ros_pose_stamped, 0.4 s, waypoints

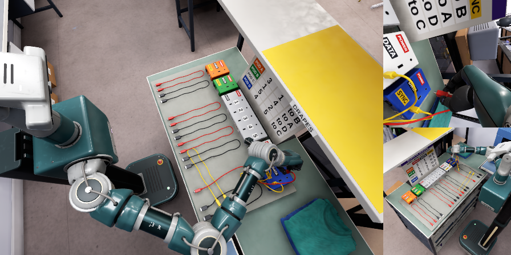R 698 -309 968, 11 -57 -82, 98 19 0, 1, tips 15 35 125, 16 57 127, 7 45 63, -10 43 56, -22 41 51. Base. Camera 334 -294 1723, 9 37 -92, 93 -36 -5
pose: {position: {x: 0.6976, y: -0.3087, z: 0.9680}, orientation: {x: 0.605, y: 0.735, z: -0.195, w: 0.233}}
gripper: {position: 0.0011}
thumb: {thumb_x: 0.0150, thumb_y: 0.0350, thumb_z: 0.1246}
index: {index_x: 0.0156, index_y: 0.0572, index_z: 0.1265}
middle: {middle_x: 0.0065, middle_y: 0.0450, middle_z: 0.0631}
ring: {ring_x: -0.0104, ring_y: 0.0432, ring_z: 0.0558}
little: {little_x: -0.0223, little_y: 0.0414, little_z: 0.0507}
base: {forward: 0.0000, left: 0.0000, turn_left: 0.000}

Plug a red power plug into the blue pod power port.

pose: {position: {x: 0.7280, y: -0.3291, z: 0.9290}, orientation: {x: 0.649, y: 0.651, z: -0.269, w: 0.287}}
gripper: {position: 0.0000}
thumb: {thumb_x: 0.0170, thumb_y: 0.0521, thumb_z: 0.1190}
index: {index_x: 0.0187, index_y: 0.0381, index_z: 0.1193}
middle: {middle_x: 0.0064, middle_y: 0.0441, middle_z: 0.0633}
ring: {ring_x: -0.0105, ring_y: 0.0434, ring_z: 0.0557}
little: {little_x: -0.0214, little_y: 0.0410, little_z: 0.0512}
base: {forward: -0.0006, left: -0.0004, turn_left: 0.000}
